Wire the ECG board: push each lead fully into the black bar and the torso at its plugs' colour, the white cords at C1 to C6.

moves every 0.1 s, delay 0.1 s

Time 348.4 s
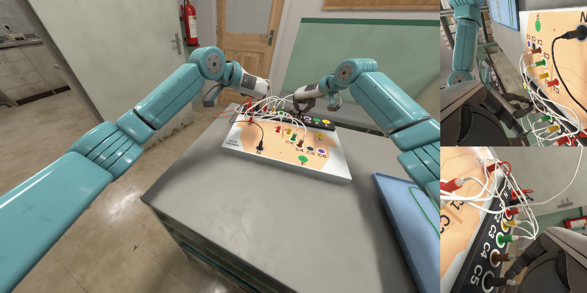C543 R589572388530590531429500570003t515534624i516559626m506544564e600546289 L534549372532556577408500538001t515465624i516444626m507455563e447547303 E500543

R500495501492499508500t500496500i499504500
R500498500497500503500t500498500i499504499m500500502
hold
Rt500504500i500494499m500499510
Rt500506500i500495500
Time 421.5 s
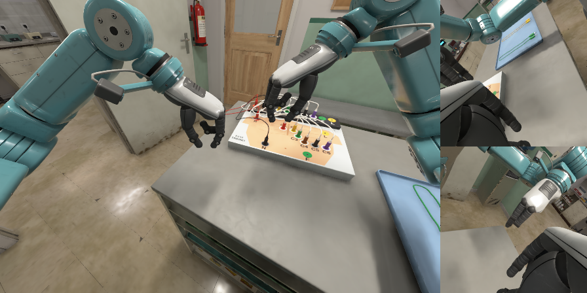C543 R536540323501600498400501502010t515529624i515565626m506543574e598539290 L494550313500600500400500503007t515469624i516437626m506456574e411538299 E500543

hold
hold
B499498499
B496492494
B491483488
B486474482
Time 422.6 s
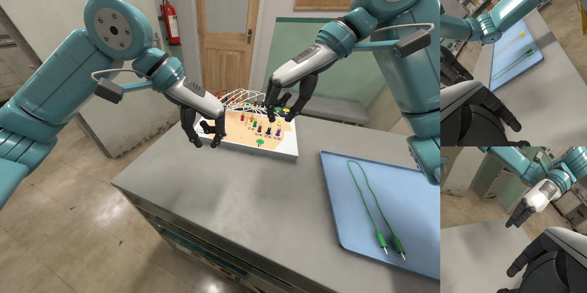C543 R536540323501600498400501502010t515529624i515565626m506543574e598539290 L494550313500600500400500503007t515469624i516437626m506456574e412538299 E500543

B468444460
B468442459
B468443460
B469445461
B471447463
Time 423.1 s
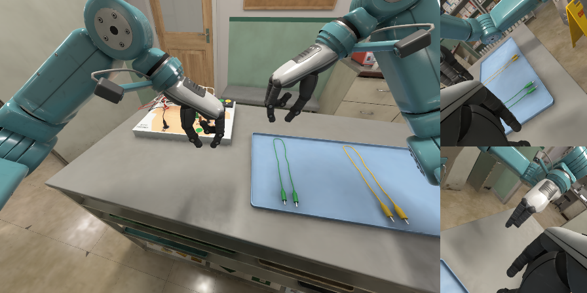C543 R536540323501600498400501502010t515529624i515565626m506543574e598539290 L494550313499600500400499503007t515469624i516437626m506456574e411538299 E500543

B473451466
B476457470
L499500500 B480464474
B485471479
B489479485
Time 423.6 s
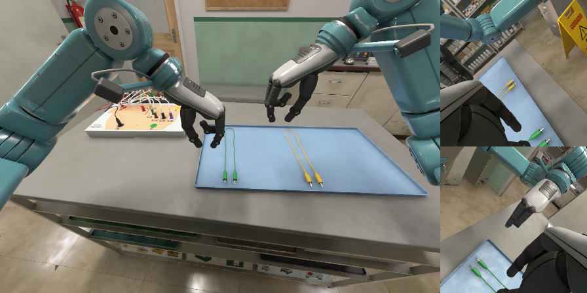C543 R536540323500600498400500502010t515529624i515565626m506543574e596539292 L494550313499600500400499503007t515469624i516437626m506456574e409538299 E500543

B493487491
hold
hold
hold
hold
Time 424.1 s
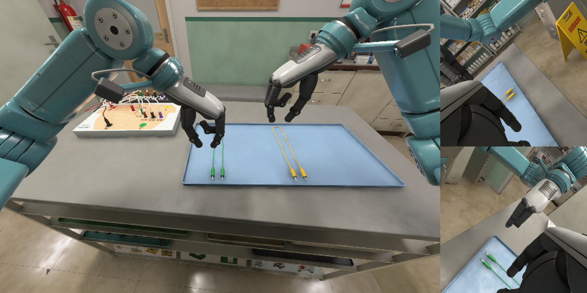C543 R536540323501600498400501502010t515529624i515565626m506543574e599539290 L494550313500600500400500503007t515469624i516437626m506456574e412538299 E500543

hold
hold
hold
L502506502
L505513505
L508520509500501500500
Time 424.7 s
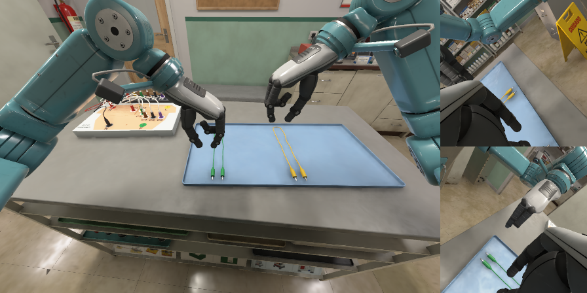C543 R536540323501600498400501502010t515529624i515565626m506543574e598539290 L494551313500600500400500503007t515469624i516437626m506456574e412539299 E500543

L510526511500502500500
L513533514500502500500
L514536515
L513533514500501500500
L510526511501501499500
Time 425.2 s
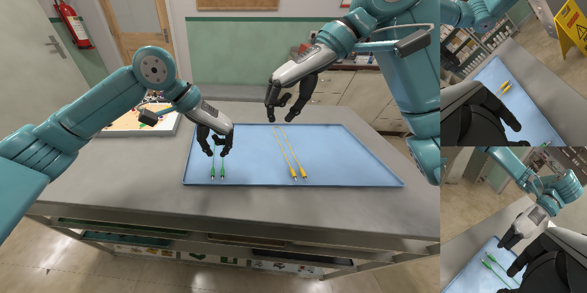C543 R536540323501600498400501502010t515529624i515565626m506543574e598539290 L500566319499600499400499505007t515469624i516437626m506456574e416547300 E500543

L507519508501501499500
L505513505
L502506503
hold
L500500500
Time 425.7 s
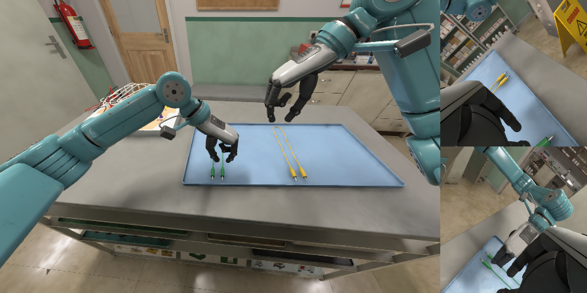C543 R536540323501600498400501502010t515529624i515565626m506543574e598539290 L504575323500600500400500507007t515469624i516437626m506456574e419551300 E500543

hold
hold
L500508497500501501500
L500517494
L500522493
L500523494
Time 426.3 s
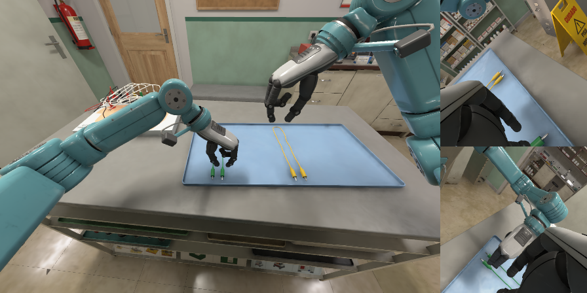C543 R536540323501600498400501502010t515529624i515565626m506543574e598539290 L504580322499600500400499507007t515469624i516437626m506456574e419553299 E500543

L500521496
L500517498e496506497
L499511499
L500506500
hold
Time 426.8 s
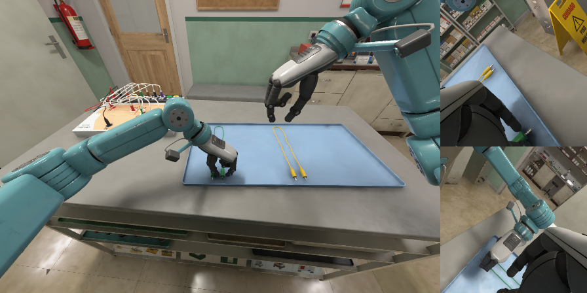C543 R536540323501600498400501502010t515529624i515565626m506543574e598539290 L504588320499600500400499507007t515469624i516437626m506456574e417558297 E500543

L500501500
Lt500499501i500504500
Lt500497501i500506500
Lt500496500i501507499
Lt500494500i501507500
